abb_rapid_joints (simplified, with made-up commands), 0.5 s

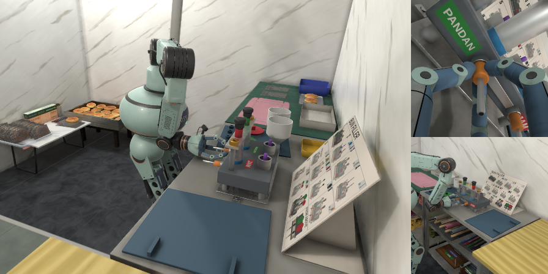R joints 55 78 124 120 107 -139, 370 -225 55, 100 1 1, 0 -87 49, 12, tips 0 -13 144, 13 7 145, -12 6 145. Torso joints 313. Base. Camera 606 -1171 543, -29 86 -41, 94 34 5
MoveAbsJ [55.2,78.4,124.1,120.4,107.4,-138.6], v10, fine, tool0;
g_MoveTo 11.8;
Set_thumb [0.0,-13.3,144.4];
Set_index [13.4,7.1,144.6];
Set_middle [-11.6,6.5,144.9];
Set_torso [312.7];
Set_base [0.0,0.0,0.0];

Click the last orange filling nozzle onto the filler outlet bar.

MoveAbsJ [56.6,78.6,124.5,118.8,107.2,-139.6], v20, fine, tool0;
g_MoveTo 22.2;
Set_thumb [0.0,11.9,128.5];
Set_index [-18.9,-11.1,119.1];
Set_middle [20.3,-10.5,119.4];
Set_base [1.1,0.0,0.1];
